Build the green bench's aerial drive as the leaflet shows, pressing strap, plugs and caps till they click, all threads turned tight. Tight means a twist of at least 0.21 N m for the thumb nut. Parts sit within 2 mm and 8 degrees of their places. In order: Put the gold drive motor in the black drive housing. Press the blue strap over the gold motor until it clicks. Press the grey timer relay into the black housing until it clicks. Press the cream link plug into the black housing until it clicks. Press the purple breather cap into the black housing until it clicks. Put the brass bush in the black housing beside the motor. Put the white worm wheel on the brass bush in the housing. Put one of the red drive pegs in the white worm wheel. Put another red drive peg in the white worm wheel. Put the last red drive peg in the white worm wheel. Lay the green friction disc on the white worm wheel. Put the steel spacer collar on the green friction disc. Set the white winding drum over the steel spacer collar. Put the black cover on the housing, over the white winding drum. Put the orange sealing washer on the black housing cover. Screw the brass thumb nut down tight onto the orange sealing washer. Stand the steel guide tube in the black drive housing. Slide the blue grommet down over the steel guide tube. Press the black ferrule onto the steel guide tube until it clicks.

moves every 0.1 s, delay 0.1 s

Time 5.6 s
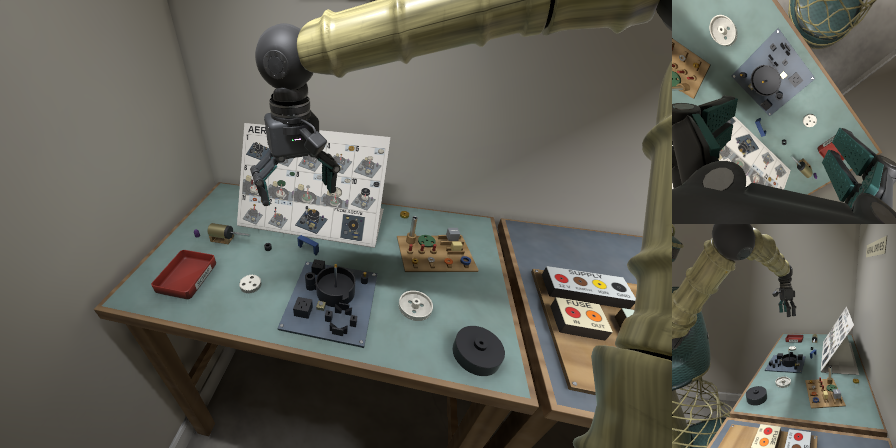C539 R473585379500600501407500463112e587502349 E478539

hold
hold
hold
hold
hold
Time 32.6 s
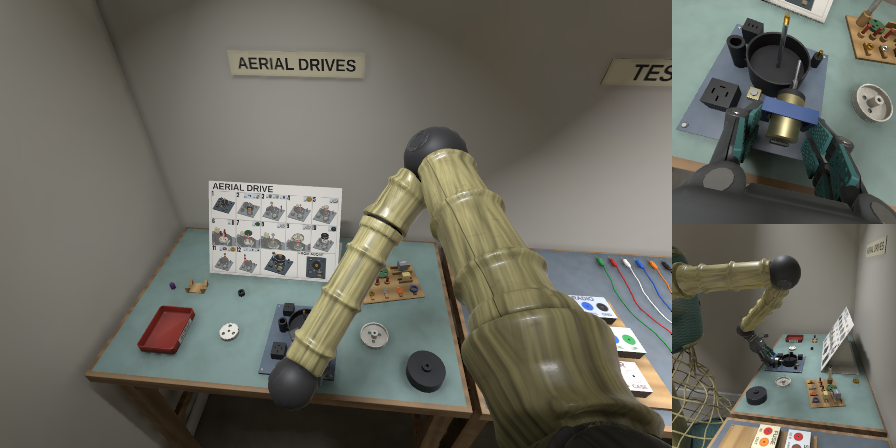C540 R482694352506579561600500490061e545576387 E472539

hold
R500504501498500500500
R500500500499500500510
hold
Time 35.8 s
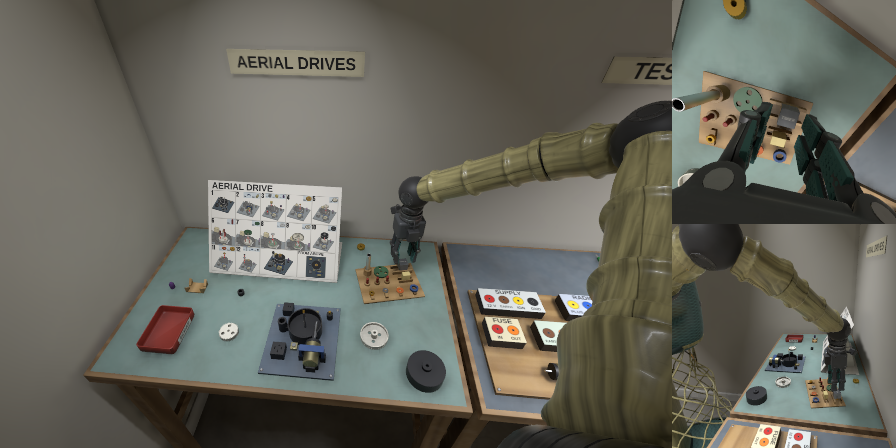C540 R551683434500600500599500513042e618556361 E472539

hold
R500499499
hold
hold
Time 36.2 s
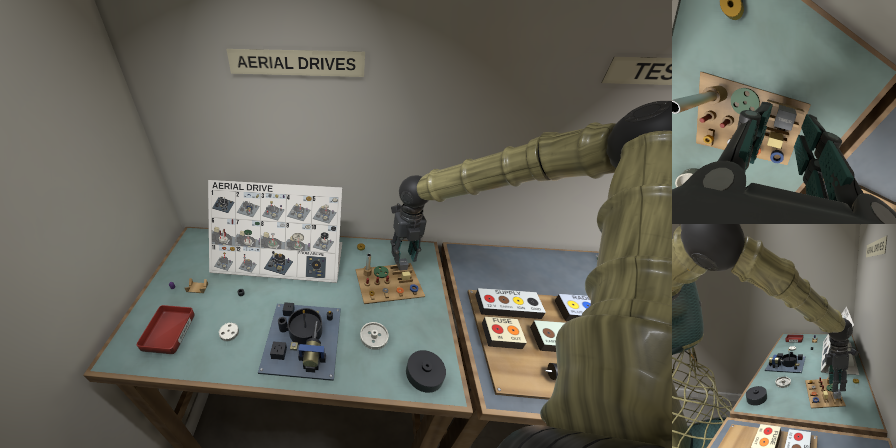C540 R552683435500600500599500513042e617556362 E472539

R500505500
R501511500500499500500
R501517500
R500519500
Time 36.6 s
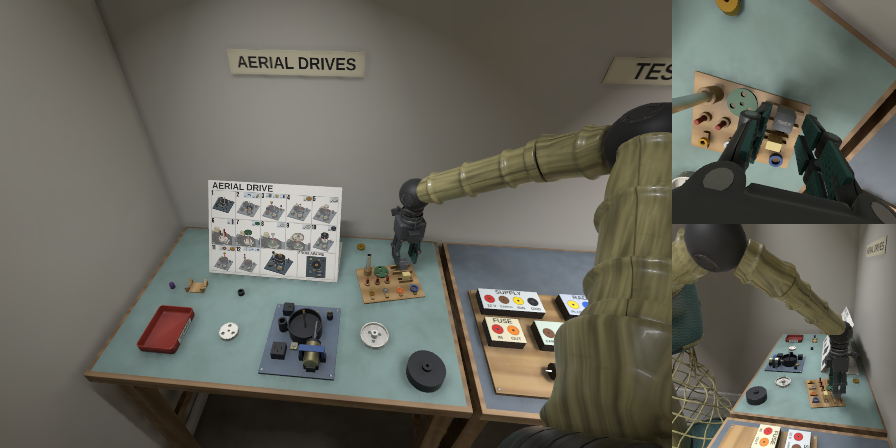C540 R552687435500600500599500514042e617557363 E473539

R500515499
R499509499e499507502
R499504499e501504500
hold
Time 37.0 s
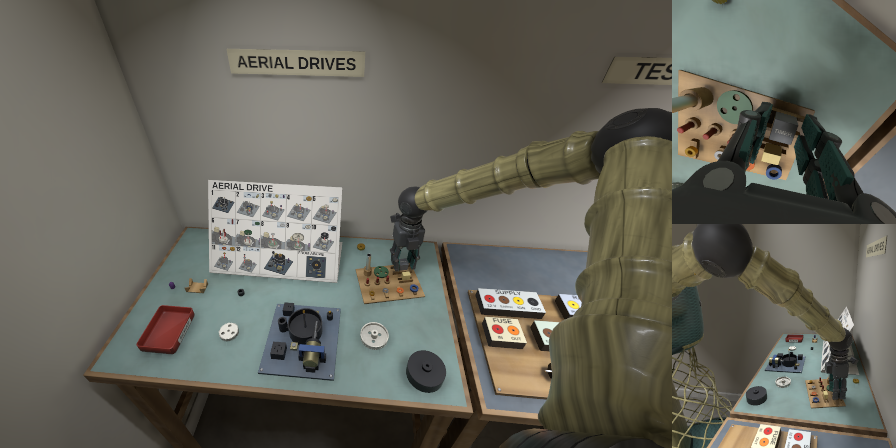C540 R552693435500600500599500514042e615560364 E473539

hold
R499499499500500500474
hold
hold
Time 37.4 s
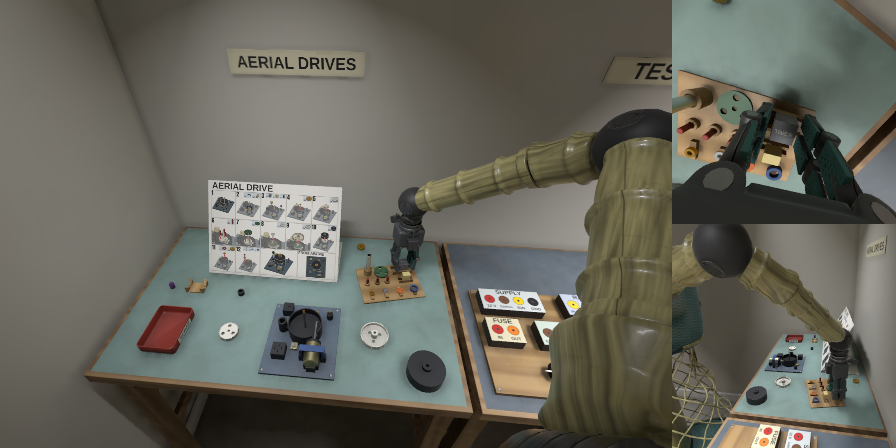C540 R552693435500600500599500514032e615560364 E473539

hold
hold
hold
R500492500
R499484499
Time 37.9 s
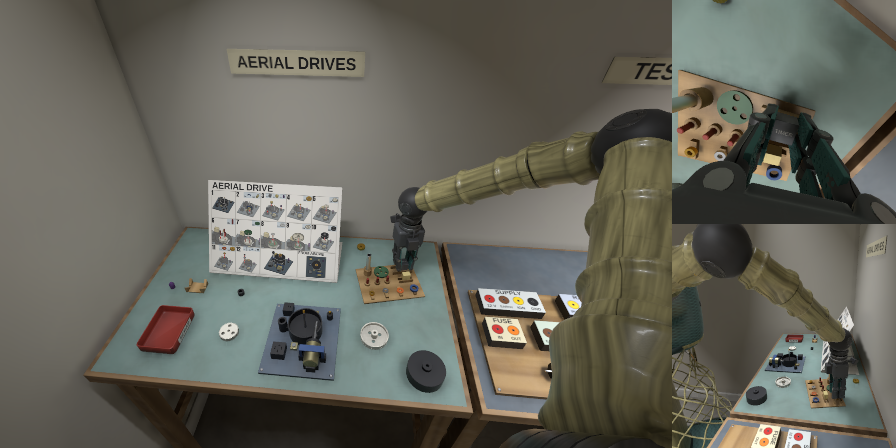C540 R552693435500600500599500514027e615560364 E472539

R494475494
R488471487500501500500
R477477475500502500500e505488494
R467488464500503499500e499489498
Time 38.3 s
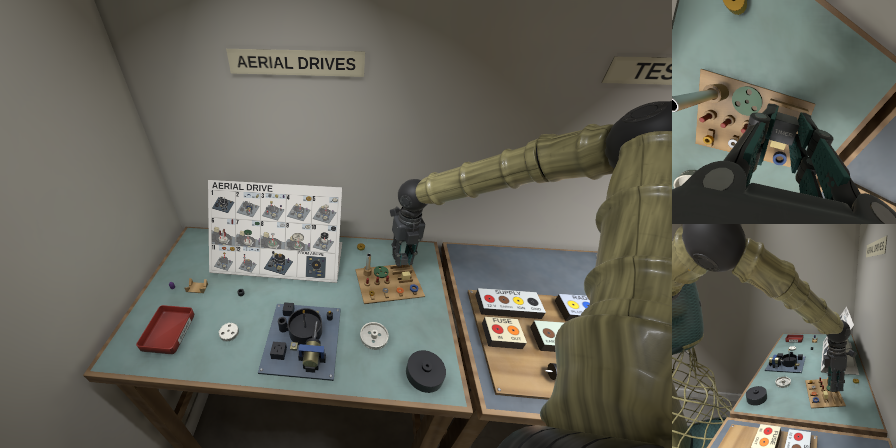C540 R550684432500600500599500514027e617556361 E472539

R460494457500503499500e491489503
R458496455499503500500e486488506
R457495454499504500500e484487507
R457495454499504500500e481488509
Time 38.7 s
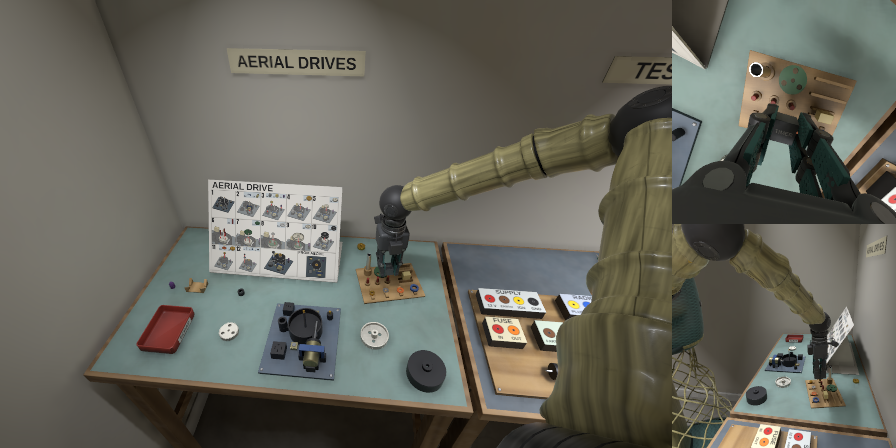C540 R534680416501600501600499509027e615550362 E473539

R457495454499503501500e478488510
R458496454500503501500e474488511
R458496454500504500500e471489512
R458495454499504500500e467490513
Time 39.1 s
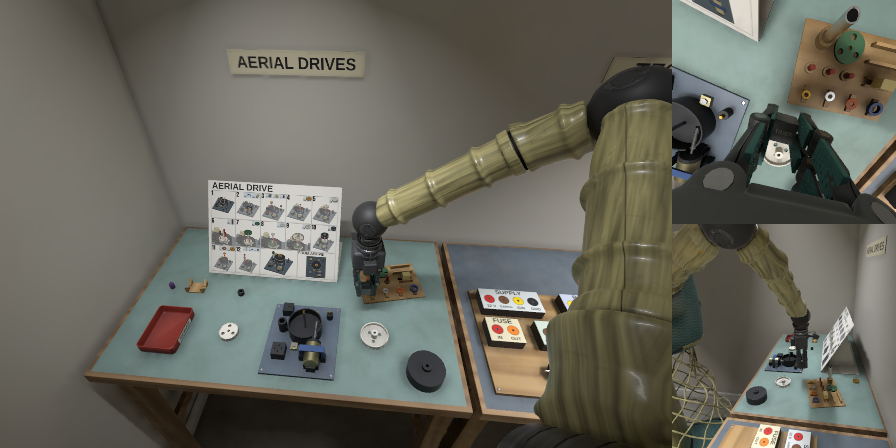C540 R516678396500600501600500504027e605545367 E472539

R458495454499503500500e462490514
R457495455500503501500e460491513
R455496457500503501500e456493514
R453496461499504500500e451495514
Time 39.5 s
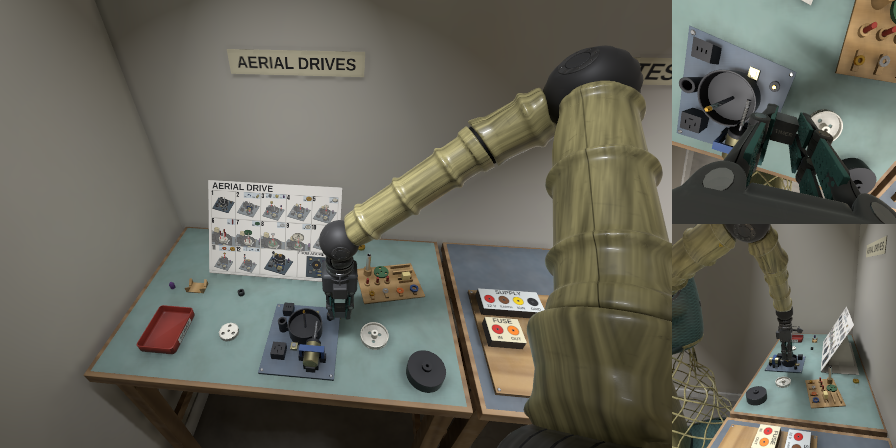C540 R498676377500600501600500499027e588540373 E472539

R448495470499504500500e445496513
R444497479499503500500e444499512
R446499488500503501500e446502509
R453505494500503501500e453505507
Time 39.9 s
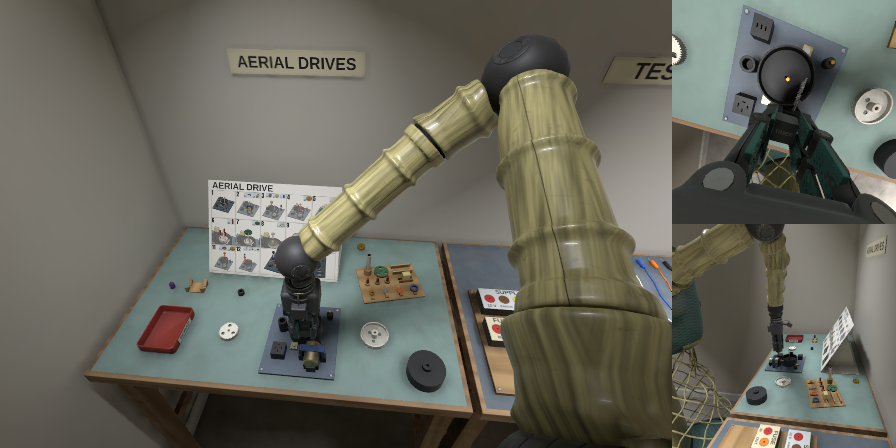C540 R476675363501600500600499494027e565538378 E472539

R467513498e465511506
R481520499500501501500e476515506
R492518501e487513504
R498511501e494508502
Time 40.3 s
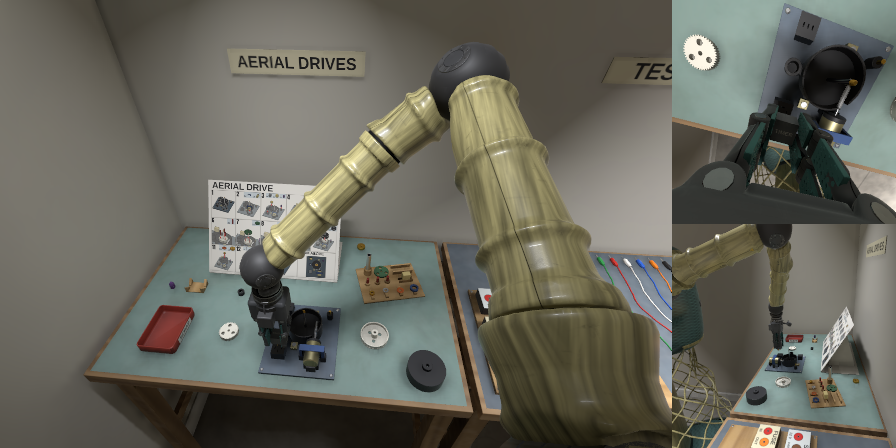C540 R461680361501600500600499490027e549542381 E473539

R500505500
hold
hold
hold
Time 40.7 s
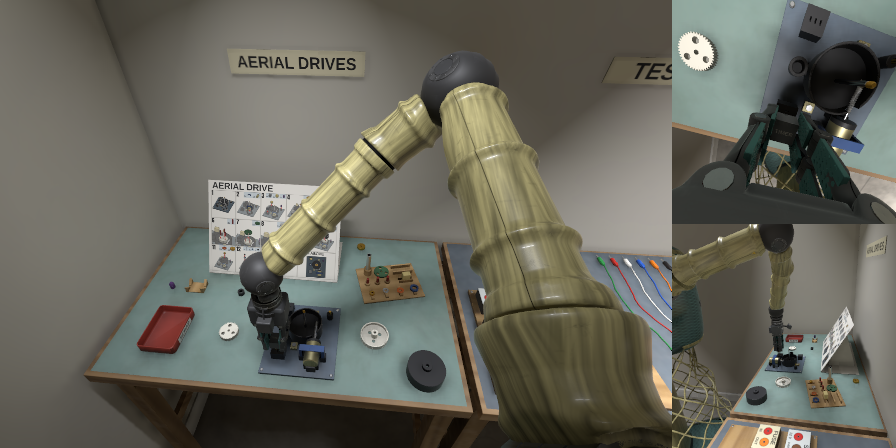C540 R461683361500600500600500490027e547544382 E472539

hold
R500503501
R500507502
R500508501
R500508500
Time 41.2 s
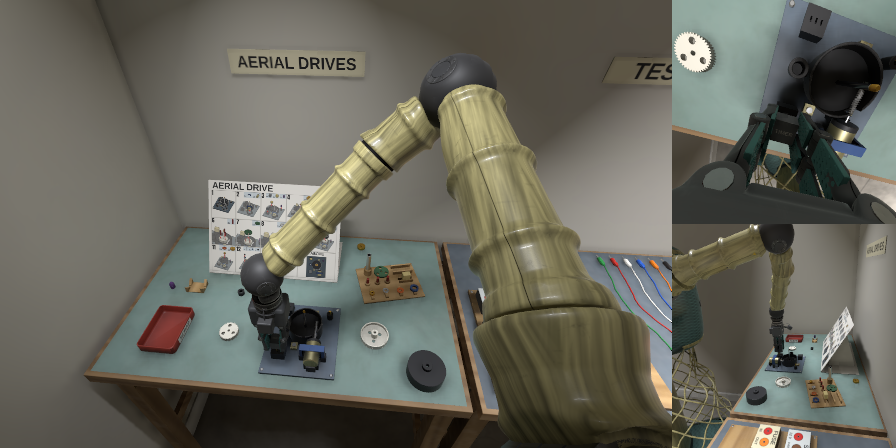C540 R461685362500600500600500490027e546545382 E472539

R500507500
R500505500
hold
hold
R500506500
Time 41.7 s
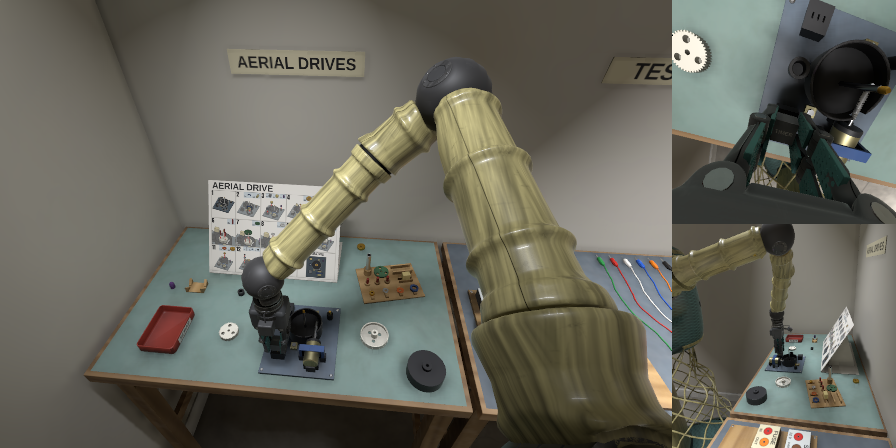C540 R460687362500600500600500490027e545547383 E472539

R500509500
R500511500e497510502
R500513500e499512503
Re497509502
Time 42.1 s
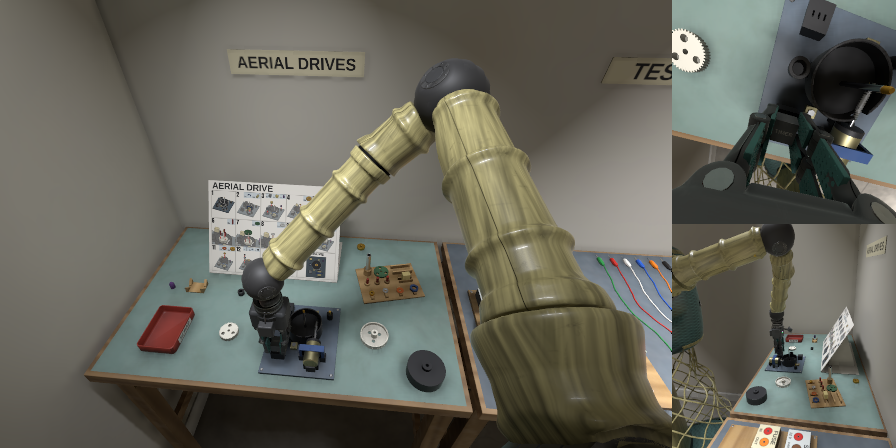C540 R460688362500600500600500490027e544547383 E472539

hold
hold
R500513500
R500515500
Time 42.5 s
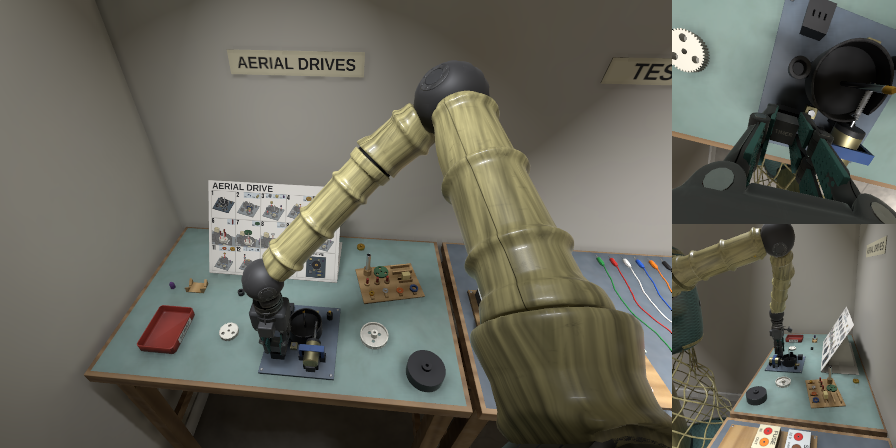C540 R460689362500600500600500490027e544548383 E472539

R500516500
R500516500
hold
hold
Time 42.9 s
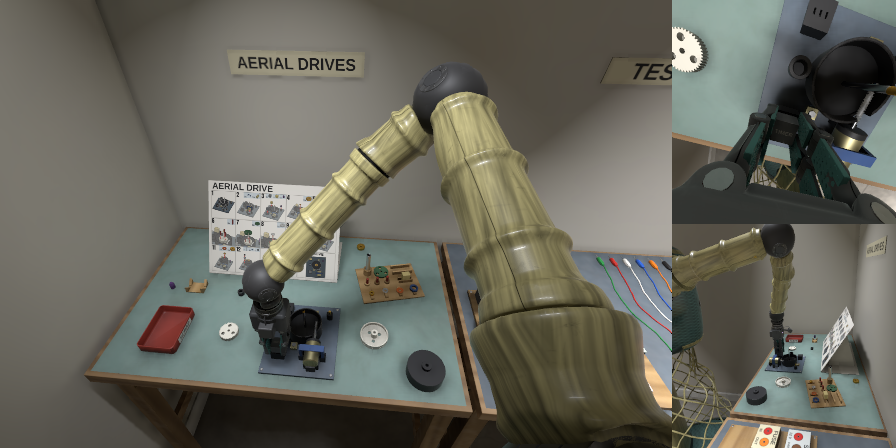C540 R460689362500600500600500490027e544548384 E472539

R500511500
R500507500
R500503500
R499500500500500500510e500502500
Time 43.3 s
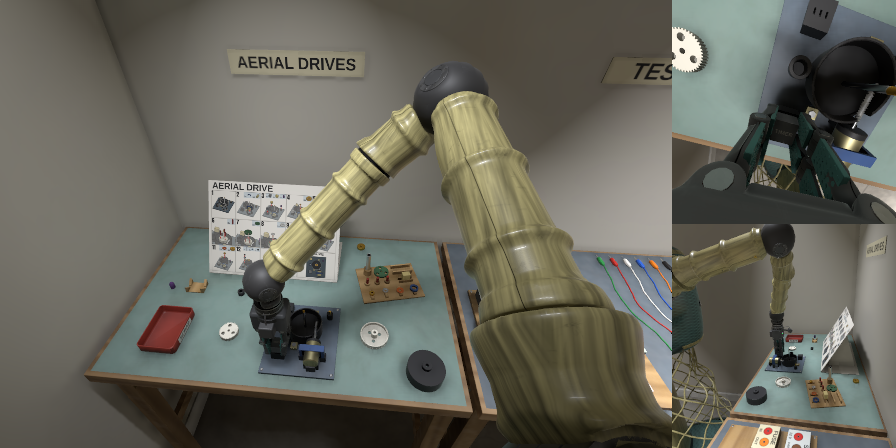C540 R461689362500600500600500490027e544548383 E472539

R499500500500500500509e502503501
R500499500
hold
R500499500
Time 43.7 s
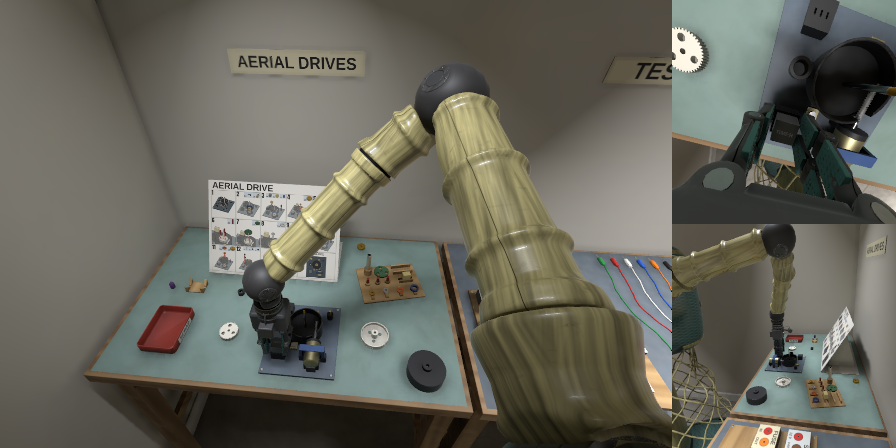C540 R460689362500600500600500490036e545549383 E472539

R500494500
R500486500
R502478499
R508475499500500499503e516484495
